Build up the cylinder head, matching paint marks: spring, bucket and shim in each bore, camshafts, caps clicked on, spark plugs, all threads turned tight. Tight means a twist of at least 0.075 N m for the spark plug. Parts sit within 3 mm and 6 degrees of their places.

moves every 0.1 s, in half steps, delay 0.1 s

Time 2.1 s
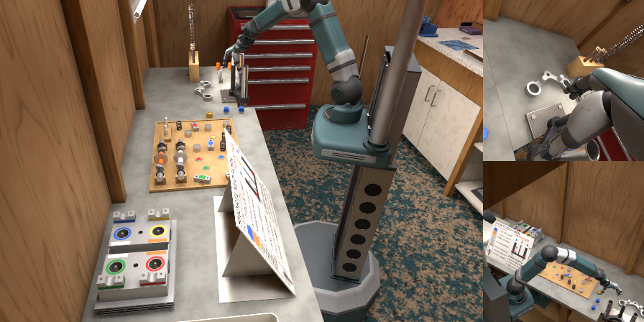C536 R492661667500600500434500575096t515488623i521606624m504606625e565566590

hold
R500496500
R500484500e500484500
R500470500e500468500
R500456500e500458500
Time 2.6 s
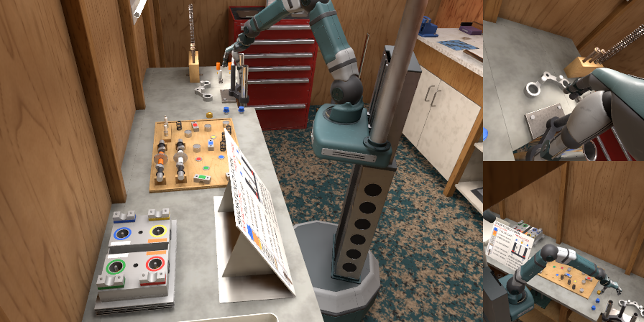C536 R492657667500600500434500575096t515488623i521606624m504606625e565563590

R500448500e503456497
R500450500e501456498
R500454500e502456499
R500458500e500458500
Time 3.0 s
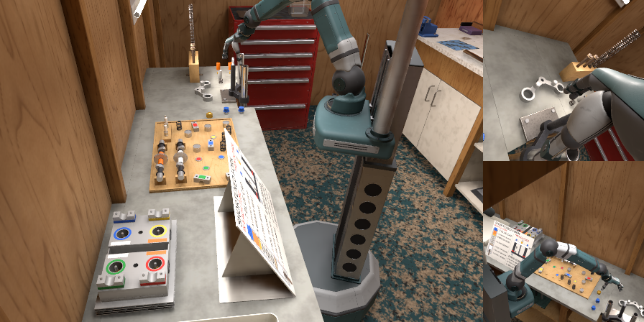C536 R492647667500600500434500575096t515488623i521606624m504606625e566554590

R500460500e500460500
R500464500e500460500
R500460500e500458500
R500460500e500458500
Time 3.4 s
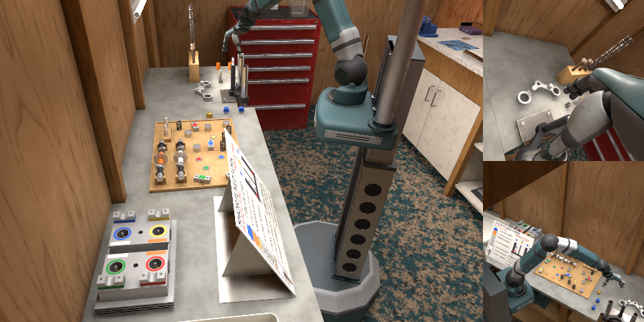C536 R492637667500600500434500575096t515488623i521606624m504606625e566545590

R500460500e500460500
R500470500e499462502
R500482500e497474503
hold
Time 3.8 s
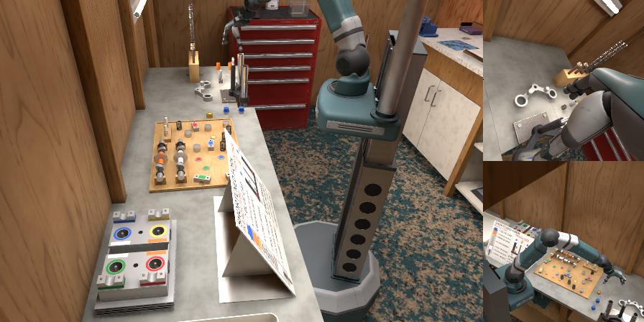C536 R492632667500600500434500575096t515488623i521606624m504606625e565537590

hold
hold
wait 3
Ri501500500
Ri502500500m501500500
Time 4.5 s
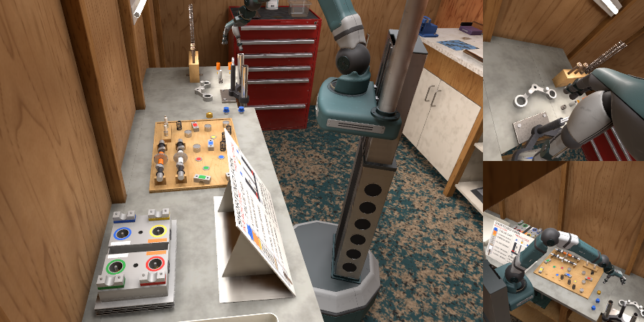C536 R492632667500600500434500575096t515488623i523605624m505606625e565537590

Ri502500500m502500500
Rm502500500
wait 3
R497502497t500501500i501499500m500499500
R485512483500498500500t500511501i500485501m500488500
R470526467499494502500t500513501i500485501
R451544445499490502500t500514501i500487500m500488500
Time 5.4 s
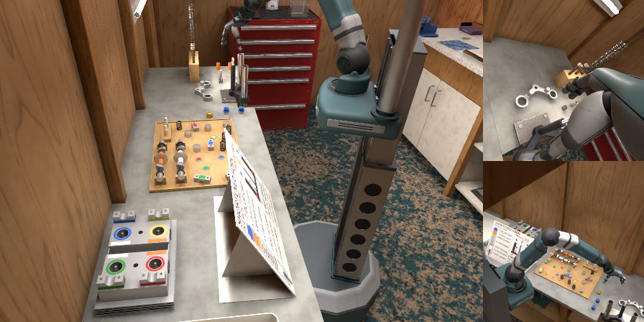C536 R490634665500600500433500574088t515494624i524596626m506599625e563538590

R436556428497488503500t500513500i500489500m500488500
R425564417497486503500t500513500i500488500m500488500
R421568410497486505500t500512500i500488500m500488500
R418570409497486505500t500510500i500495500m500488500
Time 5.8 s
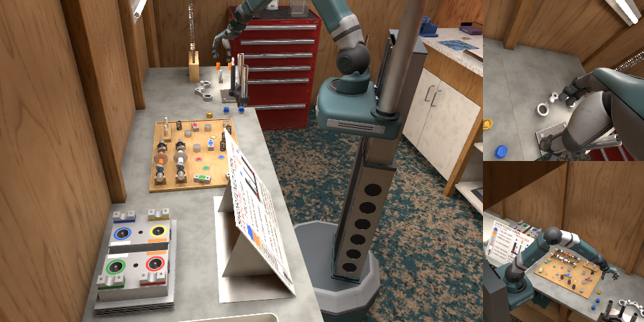C536 R476646650498600498426500567057t515511624i523581625m506584625e554542588

R418570407495486505500t500503500i500495500m500495500
R416570407495486504500t500502500m500495500
R416570407495486504500t500499500i500499500m500499500
R418570407495486504500t500507499i500497499m500495499
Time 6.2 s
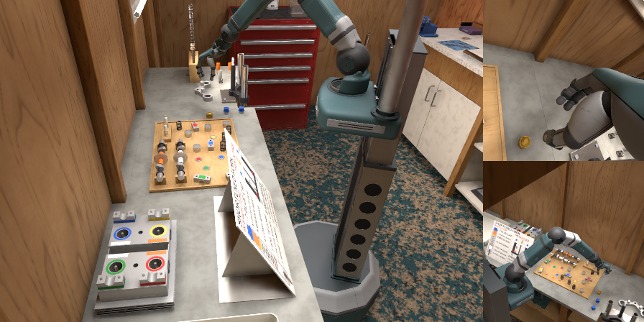C536 R459661631496600494419500559043t515517625i523575625m506576625e541552585

R420570406495486504500t500503500i501500500m500499500
R423566411495488504500t500506499i500496500m500497499
R430560420497490503500t500499500i500501500m500501500
R445546438497492503500i500501500
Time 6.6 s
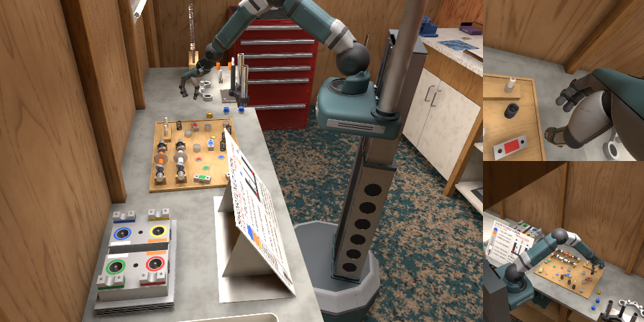C536 R442676612495599490414501551036t515522624i524572625m506573625e529564580

R463532456499494502500
R481516476
R493504491
hold
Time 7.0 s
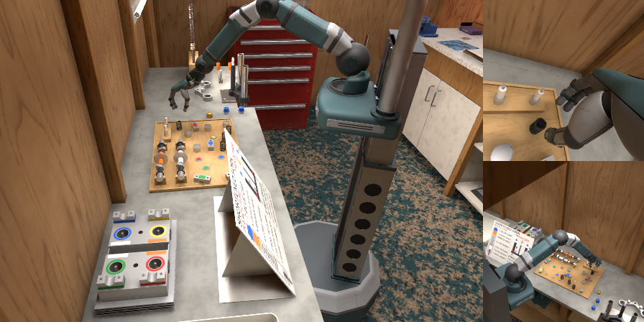C536 R436682604494599489412500548039t515520624i524574625m506574625e526569578

hold
hold
R494524502
R490550503
R488564503
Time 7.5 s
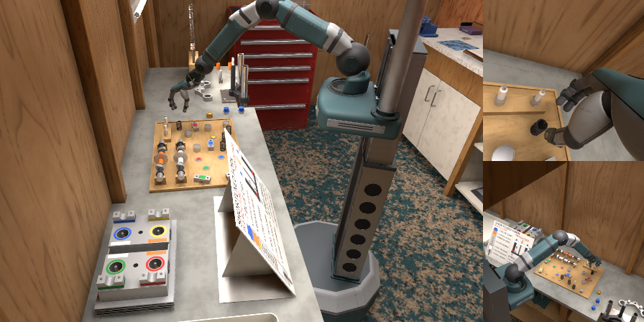C536 R435685604494599489412500548039t515520624i524574625m506574625e524573579

R492562502
R496550501
R500538500
R500522500
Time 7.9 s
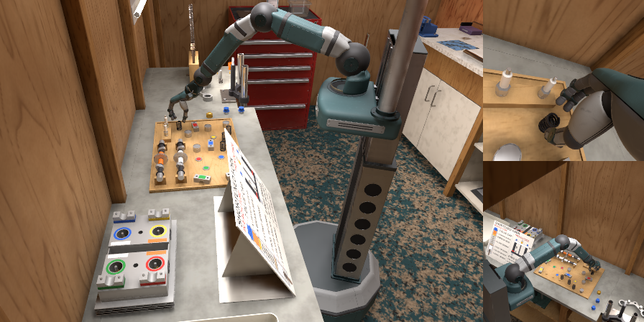C536 R433697605494599489412500548039t515520624i524574625m506574625e521582580

hold
hold
Rt500504500i500495500m500496500
hold
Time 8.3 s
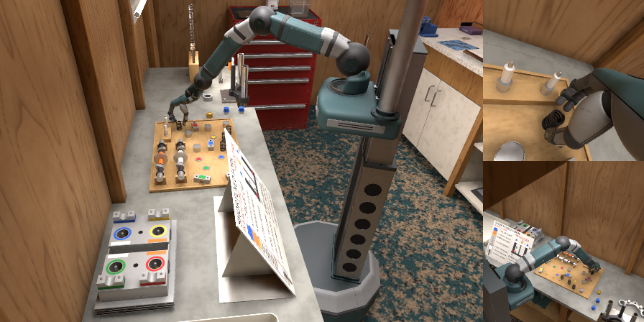C536 R433699605494599489412500548038t515520624i524573625m506573625e520583580

Rt500504500m500496500
Rt500503500i500495500m500496500
Rt500503500m500496500
Rt500503500i500495500m500496500
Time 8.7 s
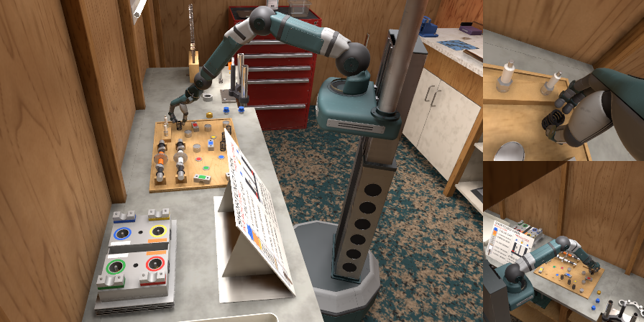C536 R433699605494599489412500548027t515525624i524567625m506568625e520583580

Rt500503500i500495500m500496500
Rt500503500i500495500m500496500
Rt500504500i500495500m500496500
Rt500499500i499500500m500496500
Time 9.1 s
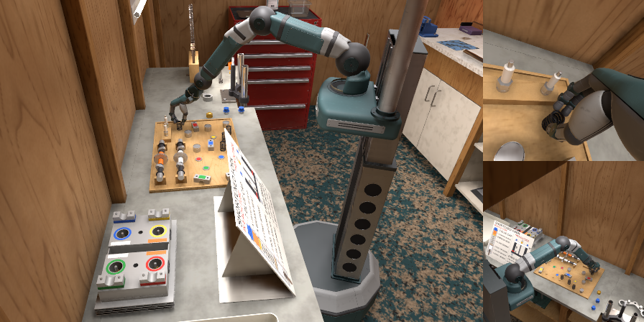C536 R433699605494599489412500548020t515527624i524562626m506563625e520583580

Rt500501500i499499500m501500500
Rt500506499i499497499m500499499
Rt501511497i500494498m500498498
Rm500497499
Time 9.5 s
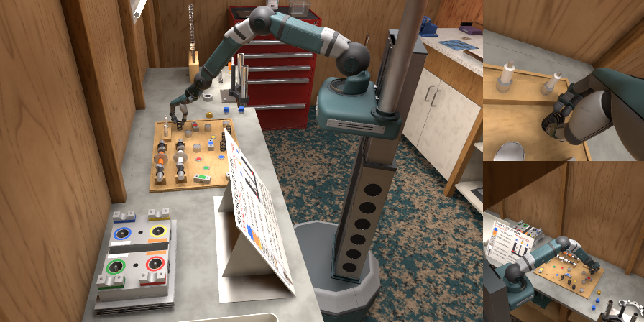C536 R433699605494599489412500548019t515528624i524562626m506563625e520583580

Rt501510498m500496499
Ri499494499
Rm500495498
hold
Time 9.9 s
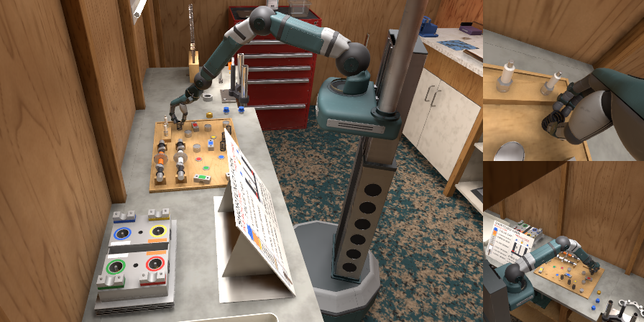C536 R433699605494599489412500548018t515529624i525561626m506562625e520583580

Rt501510497i498494498
R500496500
R499474498
R499448496500500500500
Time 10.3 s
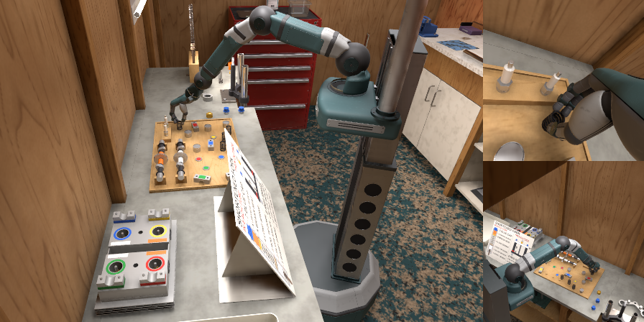C536 R433697604494599489412500548018t515528624i524561626m507562625e521581580

R495416483500498500500
R493394467500494500500
R489378453500492500500t501511498
R489372445500490500500t501512497i499493498
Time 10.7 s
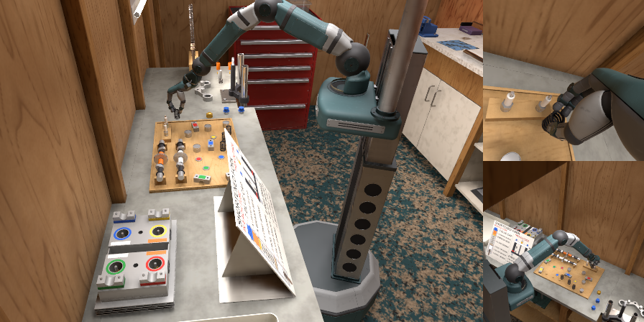C536 R432676598494599489411500545018t515528624i524561626m507562625e526566575

R488370441500490500500t501513497m499495499
R488370441499490498500m499495498
R486370442499490498500
R486372442500490500500
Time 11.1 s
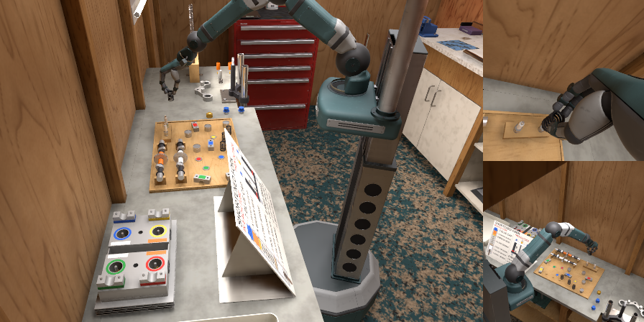C536 R429648586495599489408500538018t515529624i524561626m506562625e534552568

R488378443500492500500
R489388447500492500500
R491412459500494500500
R492440471499496498500
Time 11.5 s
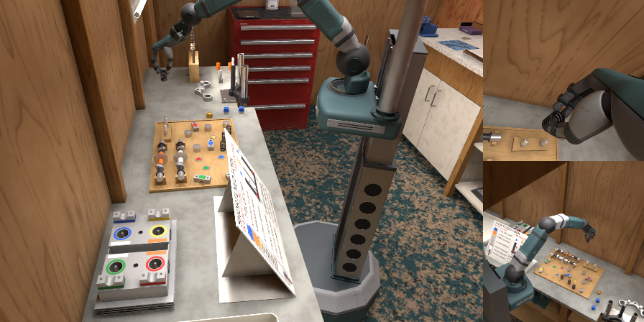C536 R427623575496599488405500532018t515529624i524561626m506562625e541544562

R496470485
R498490494
hold
hold
B500500498
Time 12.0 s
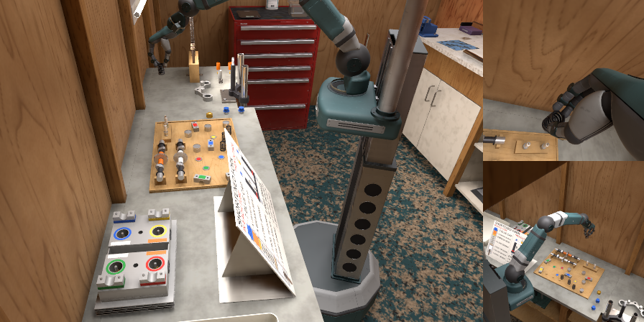C536 R427621574496599488405500532018t515529624i524561626m506562625e541544562

B499500493
B499500484
B498500475
R501500502 B498500467
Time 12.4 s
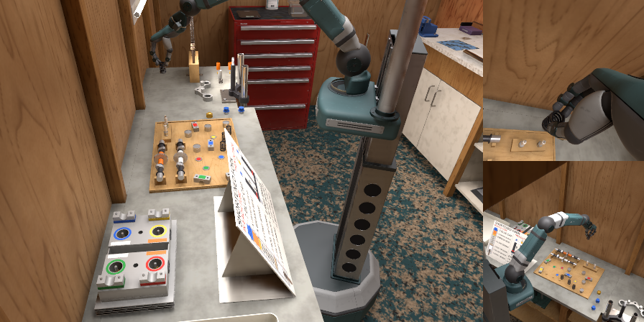C536 R428621581496599488407500536018t515529624i524561626m506562625e542544565

R501500502 B497500459
R501498502 B496500452
B495500446
R501498502 B495500440
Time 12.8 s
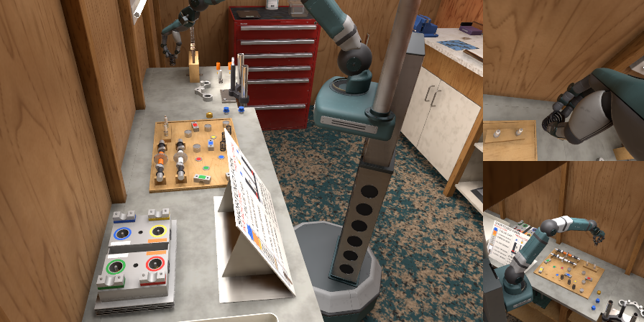C536 R436621606494599489412500548018t515529624i524561626m506562625e546544574

R501500502 B495500433
B495500428
R501500502 B494500425
B494500421
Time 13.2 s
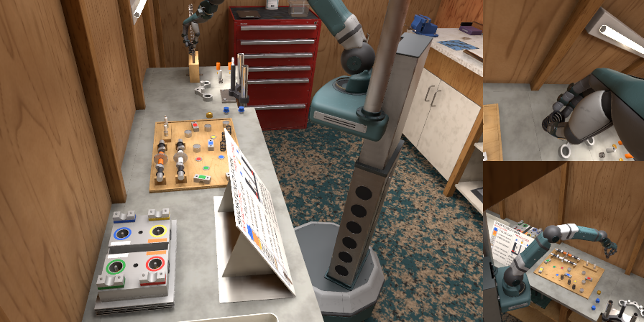C536 R454621641492599490424500565018t515529624i524561626m506562625e555544586

B493501418
B493501417
B493501416
B494501416
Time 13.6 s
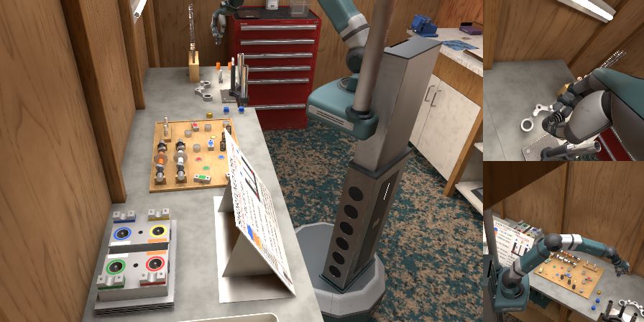C536 R484621676490599492443500582018t515529624i524561626m506562625e569544598

B494501417
B494501419
B494501421
B494501425
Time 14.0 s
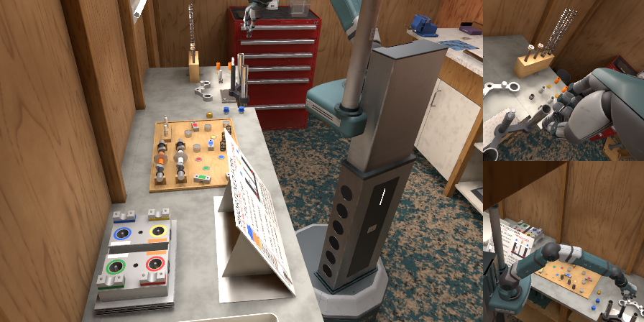C536 R521621703488599495464500593018t515529624i524561626m506562625e584544606

B494501429
B495500435
B495500440
B496500446
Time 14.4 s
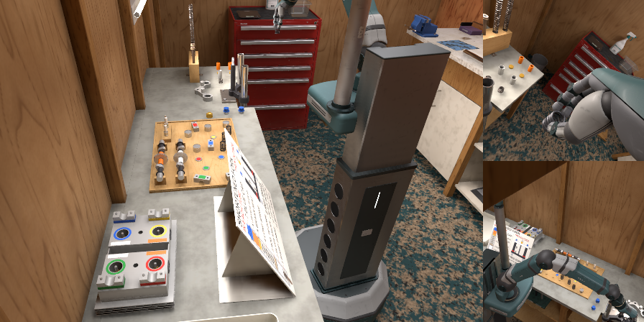C536 R555621717488599498483500599018t515529624i524561626m506562625e598544610

R500500500 B496500453
B497500460
R498500500 B498500468
B499500476
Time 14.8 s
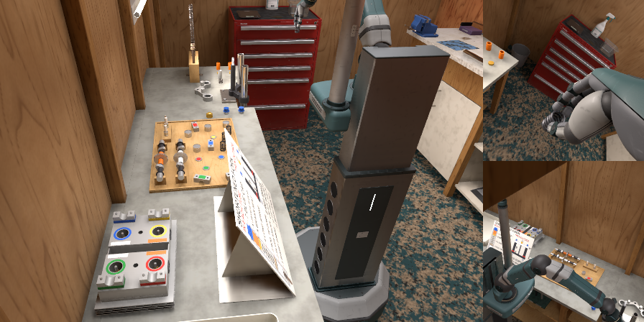C536 R578621722487599499496500600018t515529624i524561626m506562625e607544611

B499500485
R498498498 B499500493
R498498498 B495500502
B487500512
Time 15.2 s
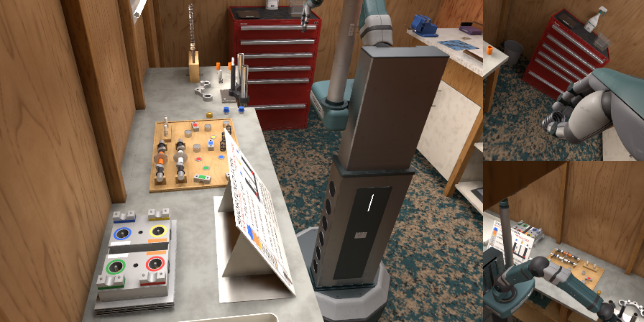C536 R582621722487599499498500600018t515529624i524561626m506562625e609544610

B475500524
R498496494i499492498m500496499 B464499534
R499496494502500500500 B454498543
B446498550
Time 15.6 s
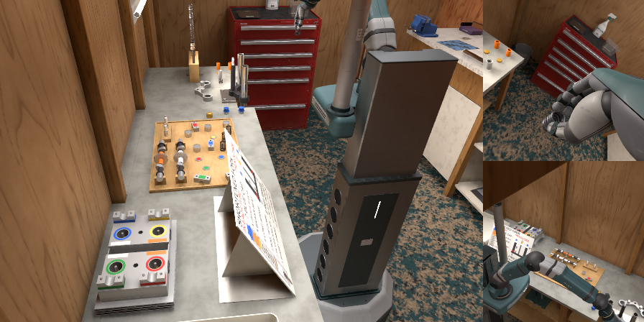C536 R567621704487599498489500599017t515529624i525561626m506562625e604544595

R500498498 B440497554
B436497559
B434496561
B433496561
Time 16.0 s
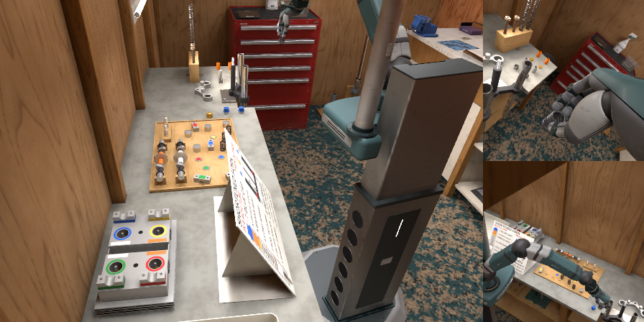C536 R544621665488599496472500596017t515529624i525561626m506563625e600544565

B434496558
B437497554
B443497550
B452498544
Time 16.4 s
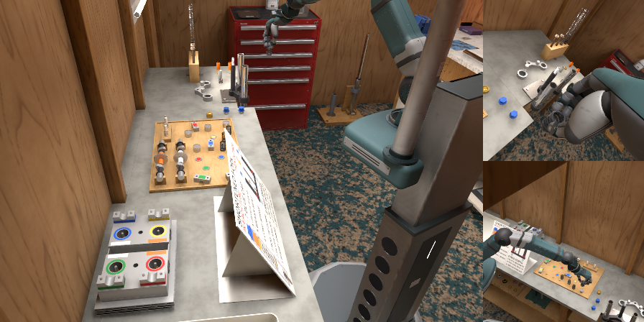C536 R528620620488599494455500589017t515529624i525561626m506562625e601544534

B460498536
B470499526
R501502503 B481499516
R501502506 B492499507
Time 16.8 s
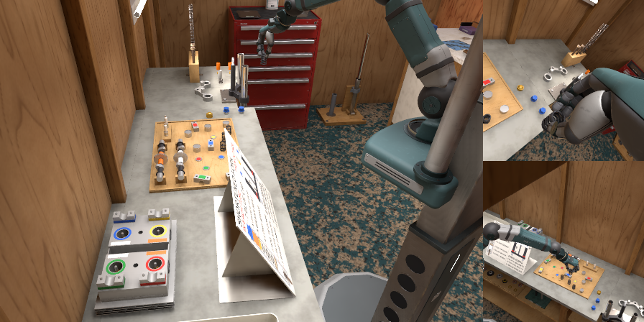C536 R525620603489599494449500586017t515529624i525561626m506562625e603544519

Rt503512497i498492497m500495498 B500499506
B505499513
B507500524
R498498496 B509500534
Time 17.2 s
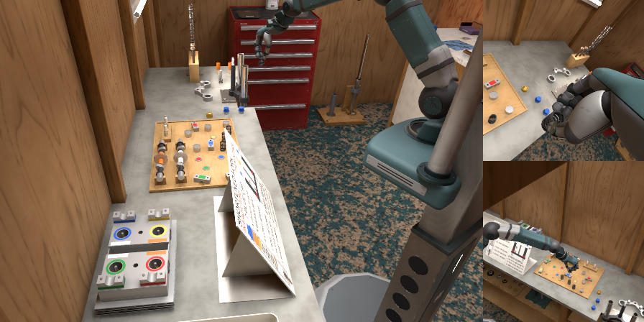C536 R519621600489599493446500584017t516529624i524561626m506562625e600544518

B511500543
R498500499 B514500551
B516500558
B518501565
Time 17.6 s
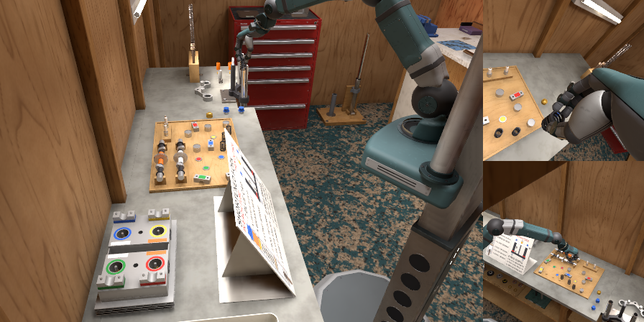C536 R497621584490599492435500576017t516529624i524561626m506562625e590544515

B519501571
B521501576
R499500498 B522501580
B523501584
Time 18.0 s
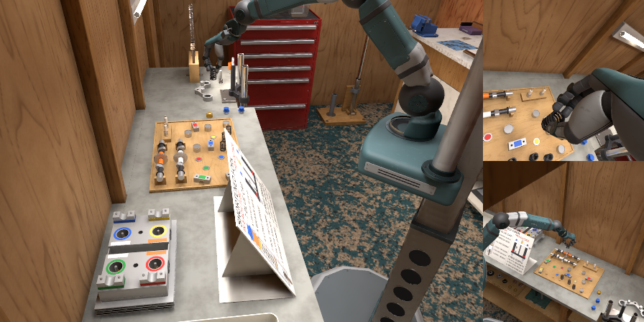C536 R469621556492599490420500560017t516529624i524561626m506562625e574544508

Rt501512496 B523502586
B523502587
B523502586
B522502582
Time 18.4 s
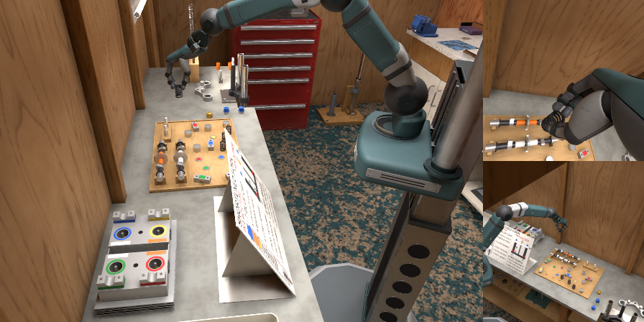C536 R445621515495599488408500538017t516529624i524561626m506562625e559544495

B522502579
B521502575
B519502570
B517501563
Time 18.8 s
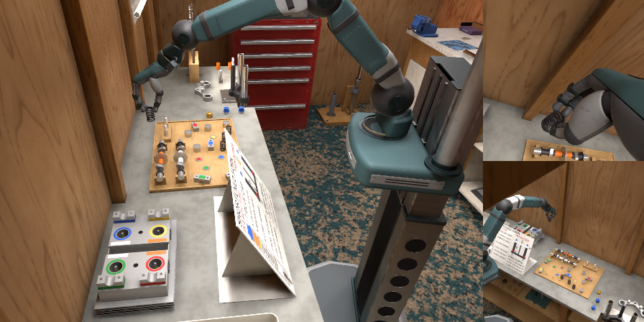C536 R433621476498599487401500517017t516529624i524561626m506562625e548544481

R502498502 B515501554
B514501547
B511501539
R500500500 B508501530
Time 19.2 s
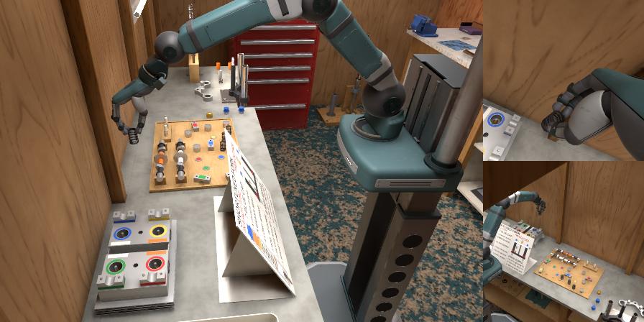C536 R430621449500599487400500502017t516529624i524561626m506562625e543544471

B506501520
R502498502 B503500510
R500500504
hold
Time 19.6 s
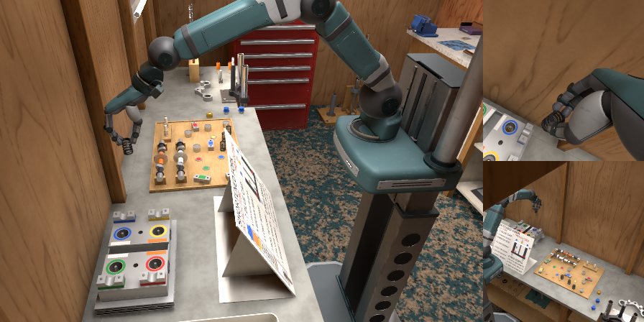C536 R429621442500599487400500499017t516529624i524561626m506562625e542544468

R502498500
hold
hold
Rt500512497
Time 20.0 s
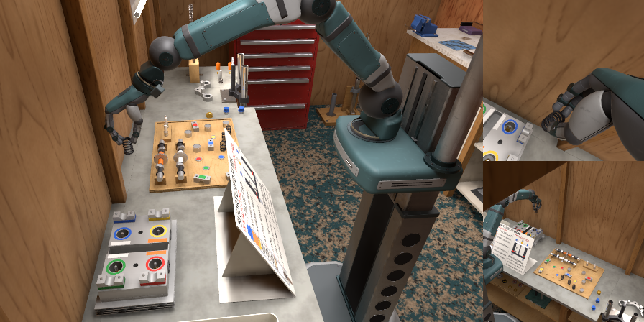C536 R430621442500599487400500499017t516529624i524561626m506562625e542543468

hold
hold
R497520486500498500500
R494544468500494500500
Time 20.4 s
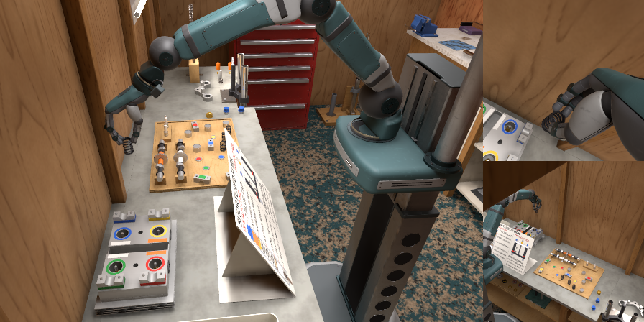C536 R429622441500599487400500498017t514529624i524561626m506562625e541544468

R489572449500492500500
R486592435500490500500
R485606423500488500500
R485612419500488500500
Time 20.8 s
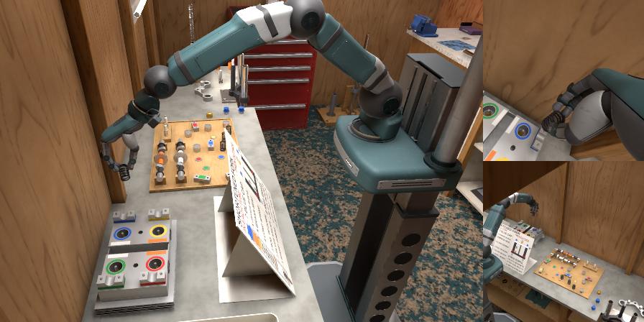C536 R427641428502599488400500491017t514529624i524561626m506562625e533554461

R483612417500488502500
R481612417500488502500
R479606421500490500500
R480596427498492500500t503512497i498492497m501495498
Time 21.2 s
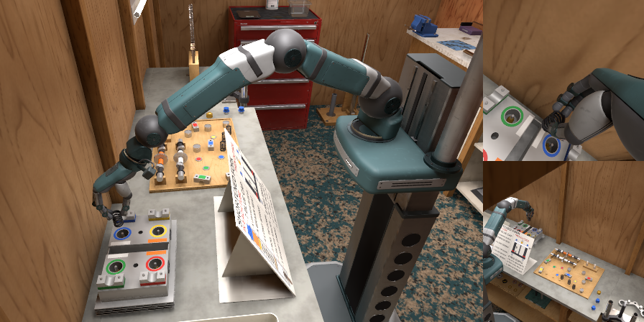C536 R423664411503599488402501482017t514529624i524561626m506562625e524574452

R483574443498494502500
R488552461500496502500
R493526480
hold
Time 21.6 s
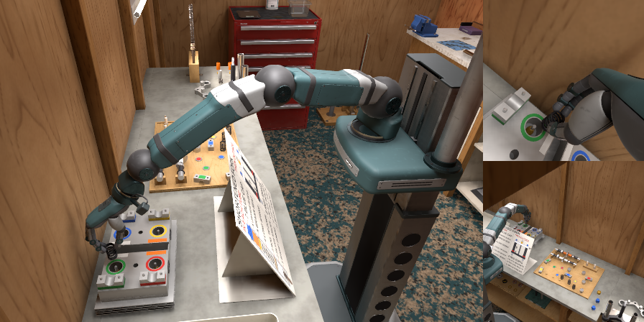C536 R420677402503599488402501479018t516528624i524561625m507562625e521588448

R500498498500500502500
hold
R502500498
R508508493500498500500
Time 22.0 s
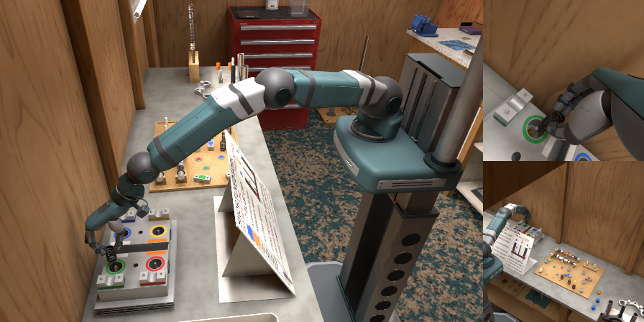C536 R420676402503599488402500479018t516528624i524561625m507562625e521588448

R515518485
R513524487500498500500
R506528494
R502528500
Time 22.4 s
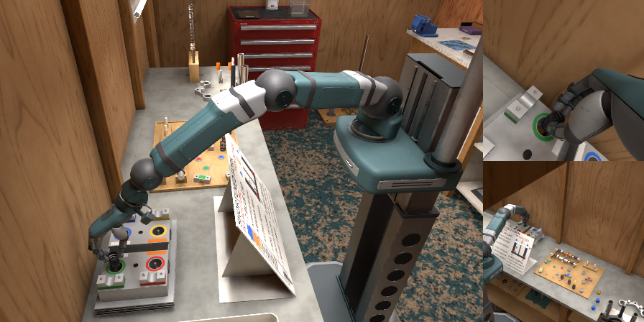C536 R422682399503599488403500477018t516528624i524561625m507562625e521590446

R502526500
R500526500
R500526500t501509498i499494498m500497499
R500516500t500503499i500498499m500499499
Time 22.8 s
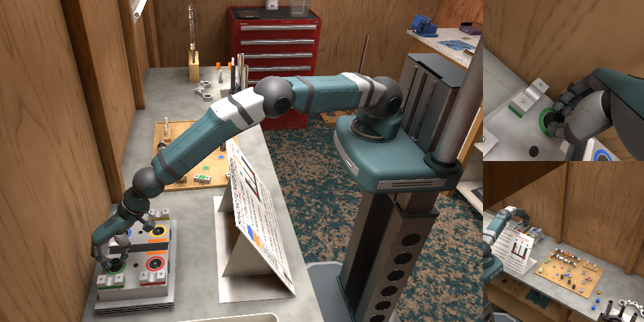C536 R422688399503599488403500477018t516528624i524561625m507562625e520594446

Rt500499500i500501500m500501500
Rt500497500i500503500m500503500
Rt500495500i500505500m500505500
Rt500492500i500511500m500510500
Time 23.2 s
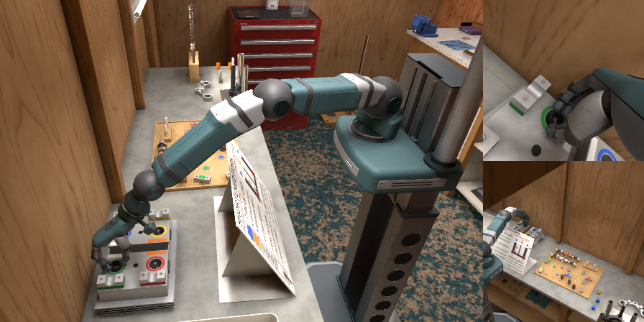C536 R423688399503599488403500477024t515525624i524564625m507565625e520594446

Rt500496500i499508500m500507500
Rt500499500
hold
hold
R500478500
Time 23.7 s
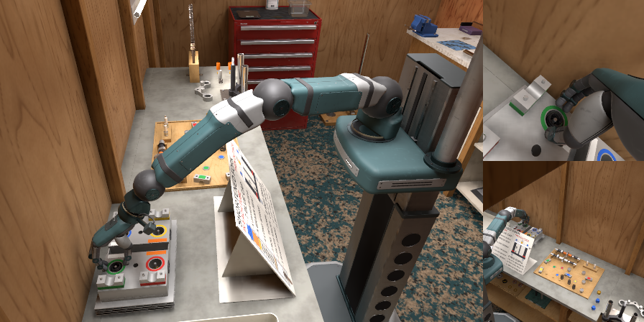C536 R423688399503599488403500477035t515521624i523572625m507572625e520594446

R502454504t500498500i500502500m500502500
R509438523500502500500
R517438547502504500500
R525450584502506500500
